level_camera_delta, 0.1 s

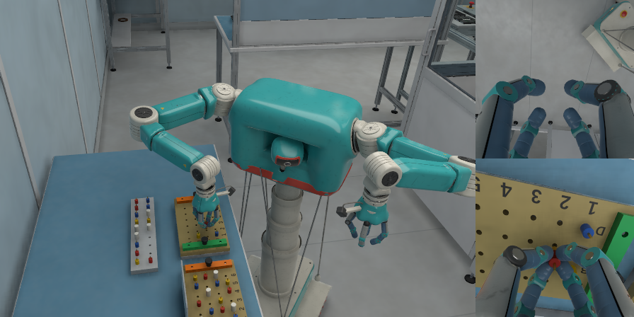R -68 981 1067, 1 100 0, -38 0 -93, 8, tips 0 -11 123, 11 0 123, 0 10 124, -11 0 123. L 358 801 833, 0 100 -1, -89 0 46, 32, tips 0 22 123, 22 0 123, 0 -23 124, -23 0 123. Base. Camera 1045, 2 56 83, 100 -4 0

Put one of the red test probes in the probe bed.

R500507499500500500492t500504498i494500497m500494497r506500497 L500500500500500500501t500500500i500500500m500500500r500500500 B500500500
